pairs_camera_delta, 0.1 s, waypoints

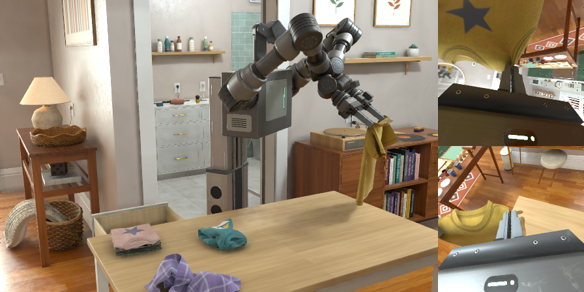R 555 -82 1690, 69 67 -28, -51 18 -84, 4. L 648 -114 1842, 69 67 -28, 51 -18 84, 4. Base. Camera 1445, -1 -98 -21

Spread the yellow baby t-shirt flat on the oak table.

R: position x=+3 y=-4 z=+1 rotation rx=-0.6 ry=+1.5 rz=-1.4 grip=+1 | L: position x=+6 y=-5 z=-1 rotation rx=-0.3 ry=+1.2 rz=-1.4 grip=+2 | base forward=+0 left=+0 turn_left=+0.0
